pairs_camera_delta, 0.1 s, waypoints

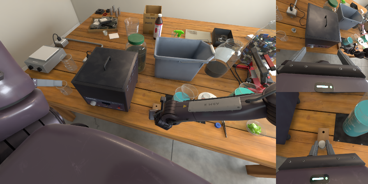R 115 120 700, 2 -1 100, 100 2 -1, 26. L -324 -33 402, 40 -3 92, 92 7 -40, 110. Base. Camera 729, 0 -57 -82

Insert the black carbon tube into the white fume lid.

R: position x=+0 y=+1 z=+0 rotation rx=+0.5 ry=+0.1 rz=+0.0 grip=-25 | L: position x=+0 y=+0 z=+0 rotation rx=+0.1 ry=+0.0 rz=+0.0 | base forward=+0 left=+0 turn_left=+0.0
